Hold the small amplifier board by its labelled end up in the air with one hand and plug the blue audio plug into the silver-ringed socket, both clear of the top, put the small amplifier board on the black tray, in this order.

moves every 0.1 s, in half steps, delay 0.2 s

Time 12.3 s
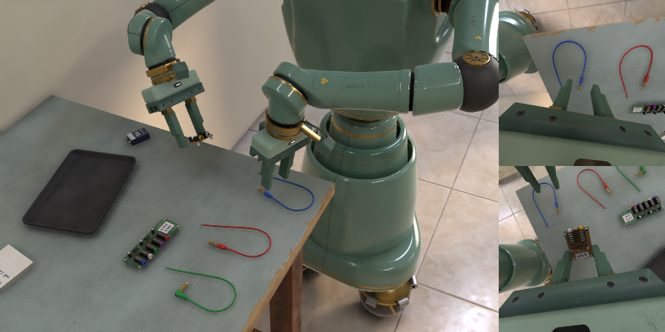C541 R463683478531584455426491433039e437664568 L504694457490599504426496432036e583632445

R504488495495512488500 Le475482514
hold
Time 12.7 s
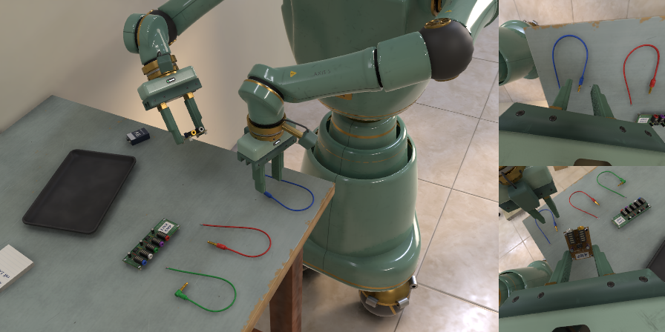C541 R463680476535576445417498445039e439670571 L502696459500600500429500430036e570620450

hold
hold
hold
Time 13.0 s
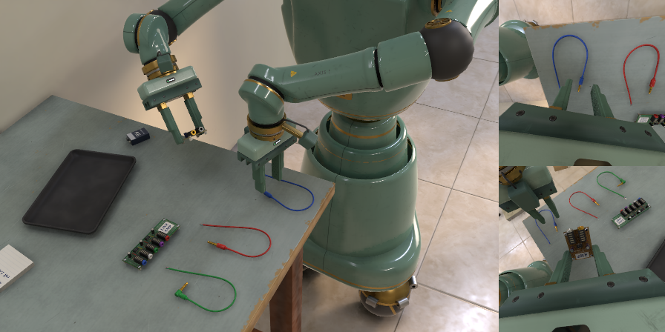C541 R463680476535576445417498445039e439670571 L502696459500600500429500430036e570620450

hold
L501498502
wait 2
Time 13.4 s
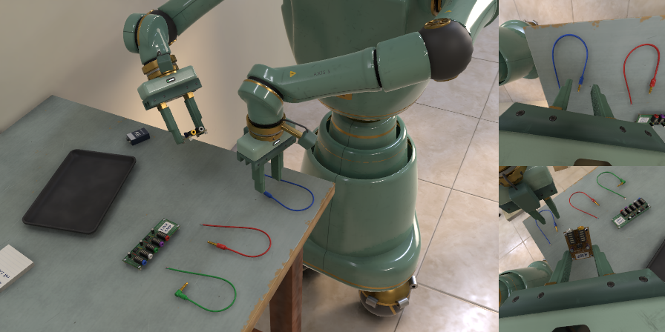C541 R463680476535576445417498445039e439670571 L501696459500600500429501430036e570620451

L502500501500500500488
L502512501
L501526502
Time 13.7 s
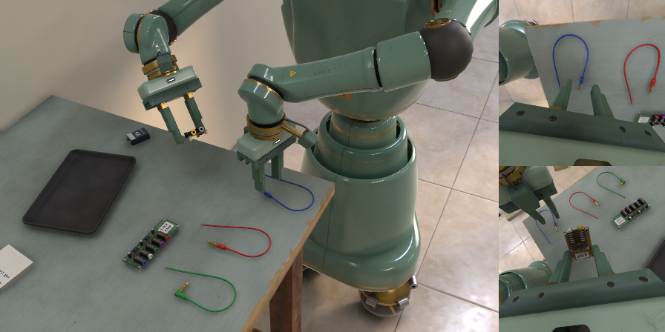C541 R463680476535576445417498445039e439670571 L502696459500600500429501430036e570620451

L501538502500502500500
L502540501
